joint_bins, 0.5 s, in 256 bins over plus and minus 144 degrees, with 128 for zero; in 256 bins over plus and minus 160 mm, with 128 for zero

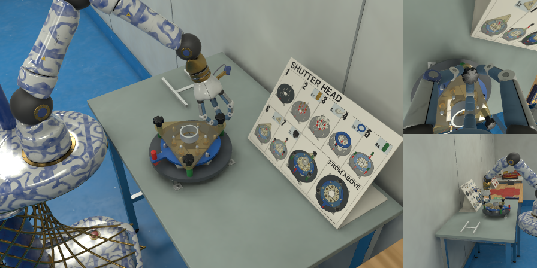R joints -31 35 -45 104 23 34 74, 585 -75 119, 29 -22 -93, -13 -97 18, 29, tips 0 -21 146, 20 11 146, -19 12 146. Torso joints 534. Base. Camera 278 -1025 994, 18 70 -69, 96 -29 -4

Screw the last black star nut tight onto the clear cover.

126 146 115 108 134 156 177 25 128 124 130 133 130 130 123 131 130 128 128 128 128
